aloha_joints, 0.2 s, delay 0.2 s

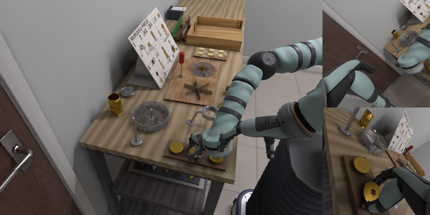R joints 103 -4 -105 55 -134 112 -76, 496 76 28, 1 -1 -100, 50 -86 1, 49, tips 13 8 104, 20 68 106, 5 71 105. L joints 102 103 -61 139 120 -94 93, 381 261 319, 0 0 -100, -100 0 0, 81, tips 13 10 103, 18 -89 104, 3 -90 105. Torso joints 235. Base. Camera 466 585 709, 22 -70 -68, -96 -29 -2
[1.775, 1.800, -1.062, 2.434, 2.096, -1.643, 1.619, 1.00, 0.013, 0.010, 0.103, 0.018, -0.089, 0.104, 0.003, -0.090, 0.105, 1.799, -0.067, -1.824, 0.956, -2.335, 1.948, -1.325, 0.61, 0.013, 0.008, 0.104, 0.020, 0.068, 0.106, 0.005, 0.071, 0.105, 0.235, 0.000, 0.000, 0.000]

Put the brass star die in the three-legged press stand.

[1.772, 1.799, -1.064, 2.435, 2.091, -1.640, 1.620, 1.00, 0.013, 0.010, 0.103, 0.018, -0.089, 0.104, 0.003, -0.090, 0.105, 1.792, -0.053, -1.787, 0.973, -2.386, 1.988, -1.346, 0.39, 0.013, 0.020, 0.104, 0.020, 0.065, 0.105, 0.005, 0.065, 0.104, 0.236, 0.000, 0.000, 0.000]
